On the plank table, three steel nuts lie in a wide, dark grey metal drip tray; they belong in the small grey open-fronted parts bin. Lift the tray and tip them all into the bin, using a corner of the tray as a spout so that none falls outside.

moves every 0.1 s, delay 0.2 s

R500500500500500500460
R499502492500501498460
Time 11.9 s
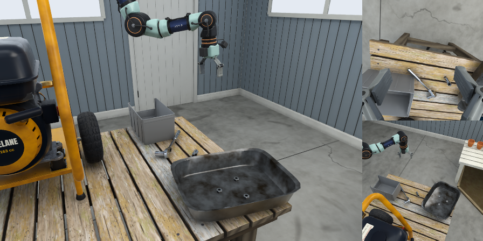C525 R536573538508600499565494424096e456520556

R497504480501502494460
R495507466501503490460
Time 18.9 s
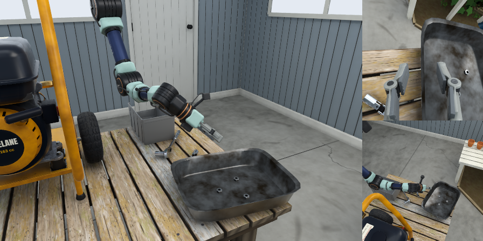C525 R534611460575566497526466409046e447578525

R511523495
R509518495
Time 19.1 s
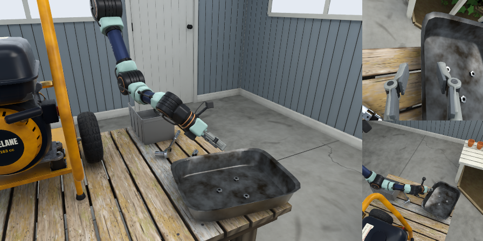C525 R537619458575566497526466409046e449576524

R507515496
R506512497
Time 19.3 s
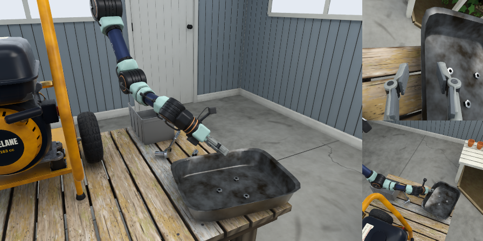C525 R539623458575566497526466409046e451574522

R505509498
R503505499
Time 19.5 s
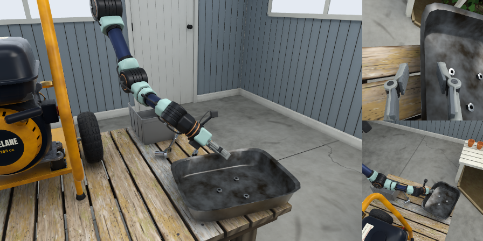C525 R540626457575566496526466409046e453573520

R501503500
hold
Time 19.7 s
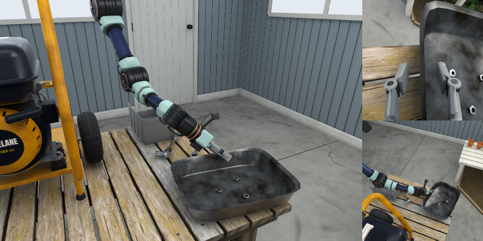C525 R541627456575566496525466409046e454571519

hold
R500500500500500500460
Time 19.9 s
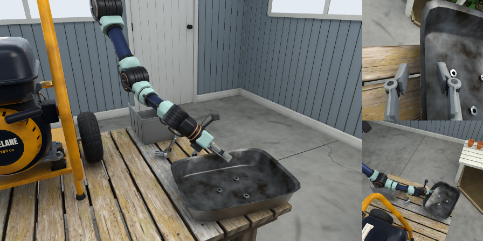C525 R542628456575566496525466409046e454571519

R500500500500500500460
R500500500500500500460
R500500500500500500464
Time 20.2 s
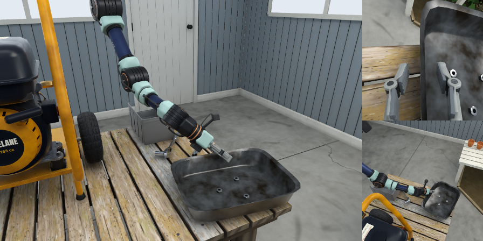C525 R542628456575566496525466409045e454571519

hold
hold
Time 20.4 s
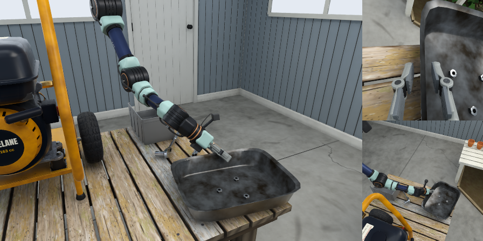C525 R542628456575566496525466409023e454571519

hold
hold
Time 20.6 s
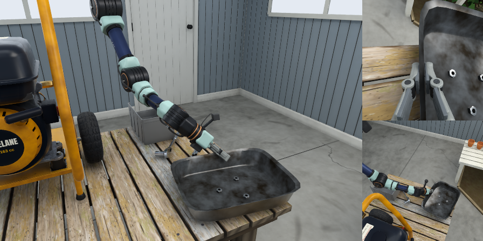C525 R542628456575566496525466409006e454571519

R500499500
R500492500
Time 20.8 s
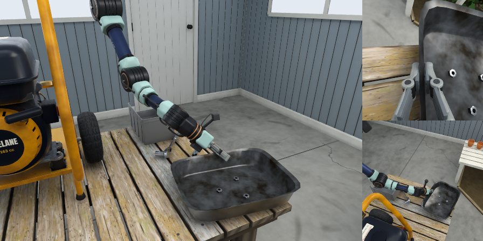C525 R542628456575566496525466409006e454571519

R500483500
R501472498498500500500
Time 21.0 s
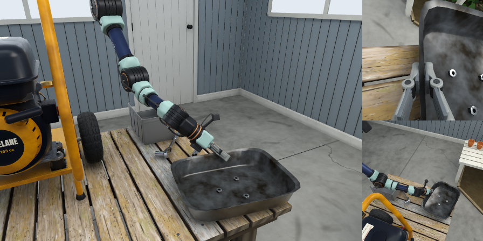C525 R542628456575566496525467409006e454571519

R501465498
R501461499
